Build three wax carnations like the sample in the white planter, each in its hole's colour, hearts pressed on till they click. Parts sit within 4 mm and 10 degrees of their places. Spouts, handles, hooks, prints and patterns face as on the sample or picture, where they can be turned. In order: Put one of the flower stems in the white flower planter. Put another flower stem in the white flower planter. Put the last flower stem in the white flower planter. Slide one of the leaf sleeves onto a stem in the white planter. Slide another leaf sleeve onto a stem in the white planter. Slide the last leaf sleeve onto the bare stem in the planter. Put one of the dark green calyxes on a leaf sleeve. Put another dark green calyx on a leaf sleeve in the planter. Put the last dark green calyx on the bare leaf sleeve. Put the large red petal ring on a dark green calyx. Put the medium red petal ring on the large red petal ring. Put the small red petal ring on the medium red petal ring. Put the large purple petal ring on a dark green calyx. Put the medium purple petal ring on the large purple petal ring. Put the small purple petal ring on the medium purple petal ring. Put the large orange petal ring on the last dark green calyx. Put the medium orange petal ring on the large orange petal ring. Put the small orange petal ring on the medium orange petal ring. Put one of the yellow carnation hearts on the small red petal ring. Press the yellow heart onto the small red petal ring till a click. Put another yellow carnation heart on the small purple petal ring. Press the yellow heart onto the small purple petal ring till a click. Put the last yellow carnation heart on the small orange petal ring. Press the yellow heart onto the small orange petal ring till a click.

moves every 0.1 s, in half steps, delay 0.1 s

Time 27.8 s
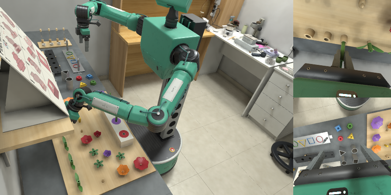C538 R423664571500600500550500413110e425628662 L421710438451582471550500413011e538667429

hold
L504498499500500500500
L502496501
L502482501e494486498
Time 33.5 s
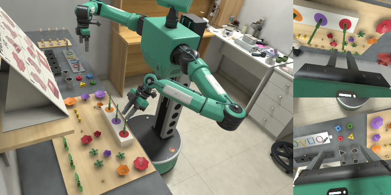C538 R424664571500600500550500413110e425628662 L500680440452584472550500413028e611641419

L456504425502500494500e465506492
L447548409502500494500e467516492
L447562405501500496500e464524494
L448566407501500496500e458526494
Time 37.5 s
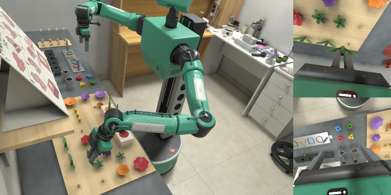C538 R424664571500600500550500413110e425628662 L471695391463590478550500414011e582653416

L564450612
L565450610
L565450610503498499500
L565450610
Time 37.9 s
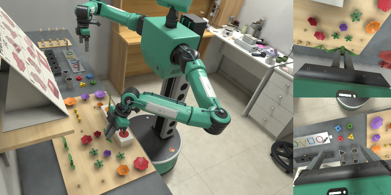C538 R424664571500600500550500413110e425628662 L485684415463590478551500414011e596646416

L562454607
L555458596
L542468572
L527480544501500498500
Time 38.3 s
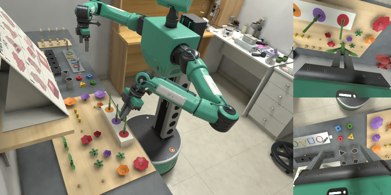C538 R424664571500600500550500413110e425628662 L498675437463590478551500414011e604642417

L514490522
hold
hold
hold
L505500504500502500500
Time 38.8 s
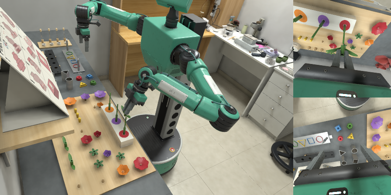C538 R424664570500600500550500413110e425628662 L500673441464591479551500414011e604642417

L509502505
L509506505500502500500
L507508505
L504512501
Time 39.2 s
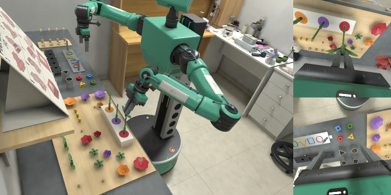C538 R424664571500600500550500413110e425628662 L501674441464591479550500414011e606642418

L502516501
L501526503
L501536503
L502548501
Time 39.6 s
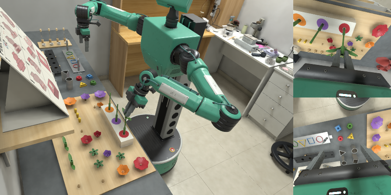C538 R424664571500600500550500413110e425628662 L501678441464591479550500413011e606642418

L502556501
L501554503
L501546503e500506500
L503532503e500502500
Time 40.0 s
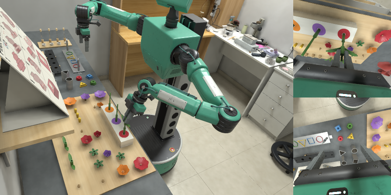C538 R424664571500600500550500413110e425628662 L501689441464591479550500413011e608645419

L504516501e500502500
L502506501
hold
hold
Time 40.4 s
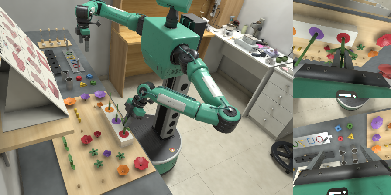C538 R424664571500600500550500413110e425628662 L501696441464591479550500413011e608645419

L501498503
hold
hold
L501498503500500500509
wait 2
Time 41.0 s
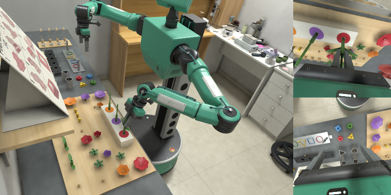C538 R424664571500600500550500413110e425628662 L501696441464591479550500413012e608645419

hold
L502490501
L502476501
L502448501
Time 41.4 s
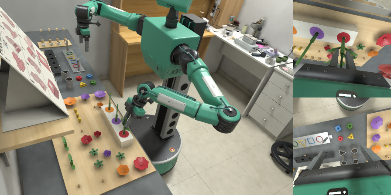C538 R424664570500600500550500413110e425628662 L501694441464591479550500413020e608645419

L500416500
L485412488
L460432469
L437474450
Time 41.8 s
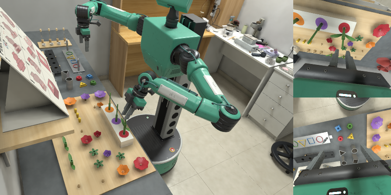C538 R424664571500600500550500413110e425628662 L499678439464591479550500413020e606642418

L423524437
L418554431e443526493
L418562433
L420560433
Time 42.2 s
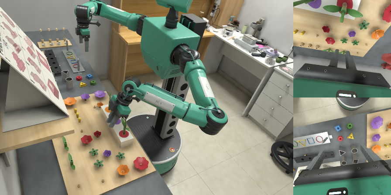C538 R423664570500600500550500413110e425628662 L482684425464591480550501413020e593647416

L420562433
L418564431
L418564431
L422560434e424524511
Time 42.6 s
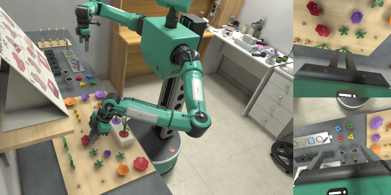C538 R424664571500600500550500413110e425628662 L466695411464591480550501413020e578654416

L427556438
L441544450497500503500
L461532467
L481516483497500501500
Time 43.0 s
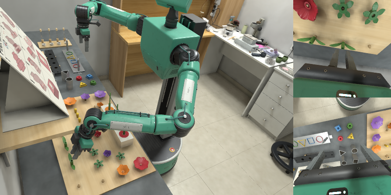C538 R423664570500600500550500413110e425628662 L448708397463591480550501413020e563659419

L494506494
L500500500
hold
hold
L501512503
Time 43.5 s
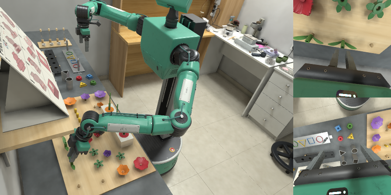C538 R424664571500600500550500413110e425628662 L447710395463591479550500413020e560660420

L501526503
L501530503
L502524501
L501512503
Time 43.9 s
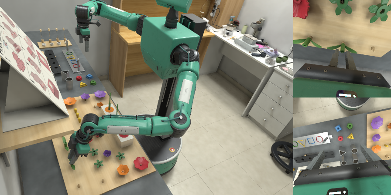C538 R424664571500600500550500413110e425628662 L446715395463591479550500413020e559662420

hold
hold
hold
L502498501
L502498501500500500490
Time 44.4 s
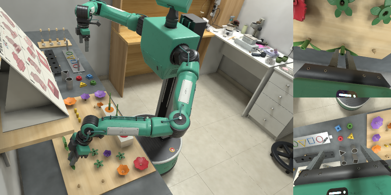C538 R424664571500600500550500413110e425628662 L446717396463591479550500413020e559663420

hold
hold
hold
L502496501
L501480503
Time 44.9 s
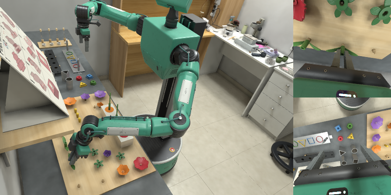C538 R424664571500600500550500413110e425628662 L446717395463591479550500413012e559663420

L504460506
L517434525
L532414547e531466485
L548420574e541468485
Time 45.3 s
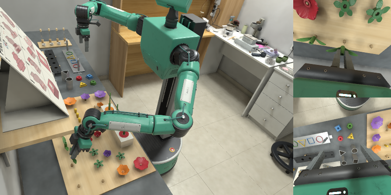C538 R423664570500600500550500413110e425628662 L448709398463591479550500413012e561660419

L560438595e546480489
L565448604e546484491
L566450606e539482493
L566452606
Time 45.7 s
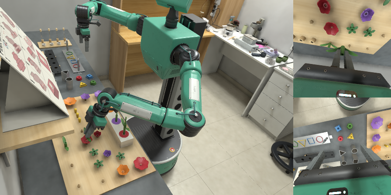C538 R424664571500600500550500413110e425628662 L460694417463590478550500413012e572654416

L566450606
L568450607
L566450606
L563452603
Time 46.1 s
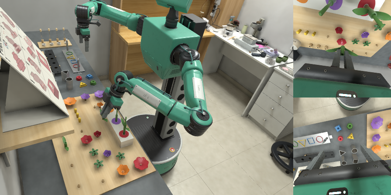C538 R424664571500600500550500413110e425628662 L476682443463590478550500413012e578651415

L558458593e486484497
L542468568
L527480544
L514490522
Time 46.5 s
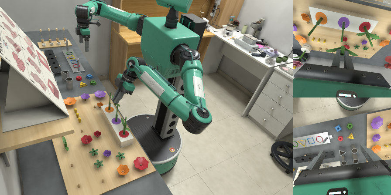C538 R424664571500600500550500413110e425628662 L486674460463590478550500413012e576647415

hold
L501498503
hold
hold
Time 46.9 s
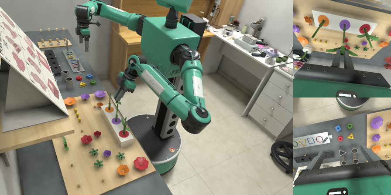C538 R424664571500600500550500413110e425628662 L487673462464591479550500413012e575647415

hold
L506500502
L509504503
L509508505
L505510504
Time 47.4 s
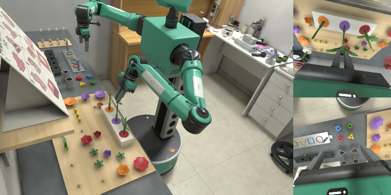C538 R424664571500600500550500413110e425628662 L488674463464591479550500413012e576647415

L504512501
L502516501
L502526501
L502538501
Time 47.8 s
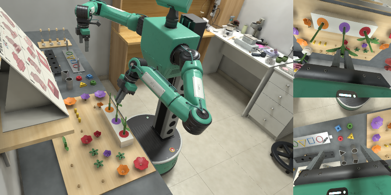C538 R424664571500600500550500413110e425628662 L488678463463591479550500413012e577649415

L502548501
L503556503
L503554503
L502546501
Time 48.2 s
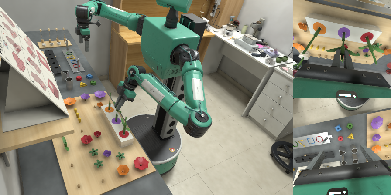C538 R424664571500600500550500413110e425628662 L488688463464591479550500413012e579653416

L502530501
L504518501
L502508501
hold
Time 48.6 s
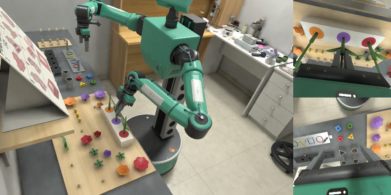C538 R424664571500600500550500413110e425628662 L489696463464591479550500413012e580656416

hold
L502498501500500500509
hold
hold
hold
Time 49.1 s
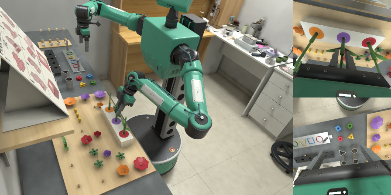C538 R424664571500600500550500413110e425628662 L489696463464591479550500413020e581657417

L502496501
L502482501
L500460500e491482497
L489428494e481468493
L474410482e470464494
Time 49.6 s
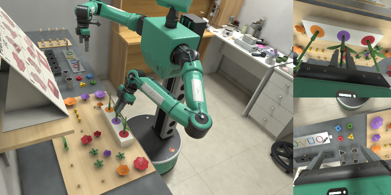C538 R424664571500600500550500413110e425628662 L489691463463591479550500413021e580655416

L444440459e465482498
L418488437e461502503
L408528429e460514505
L410554430
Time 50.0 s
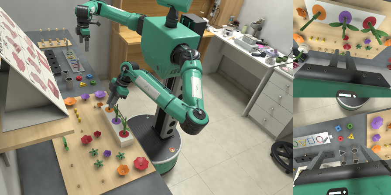C538 R424664571500600500550500413110e425628662 L477680454464591479550500413021e573650416

L412564431
L412566431
L411568433
L411568433e440522519
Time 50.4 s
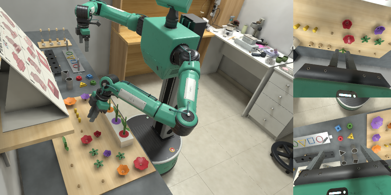C538 R424664571500600500550500413110e425628662 L457692438464591480550500413021e563656418

L415564434
L424556439
L445544457
L469528474
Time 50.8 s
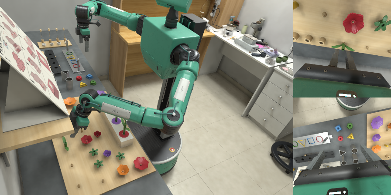C538 R423664571500600500550500413110e425628662 L438706423464591480550500413021e550660422

L487514489
hold
hold
L502498501
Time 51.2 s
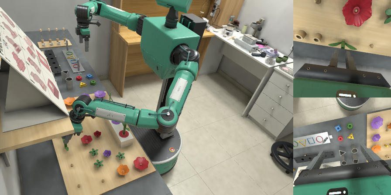C538 R424664571500600500550500413110e425628662 L433710420464591479550500413021e547662424

L502500501
L500512500
L499524497
L501528498
L502524501
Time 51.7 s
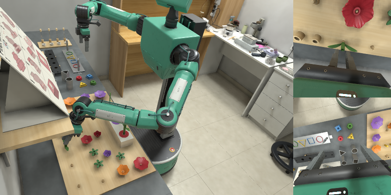C538 R424664571500600500550500413110e425628662 L433713419464591479550500413021e546663424

L501514503
hold
L502498501
hold
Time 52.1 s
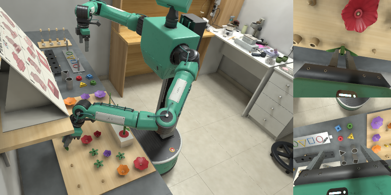C538 R424664571500600500550500413110e425628662 L433717419463591479550500413021e546665425

L502498501500500500490
hold
L502498501
L502498501500500500497
L502496501
L502482501
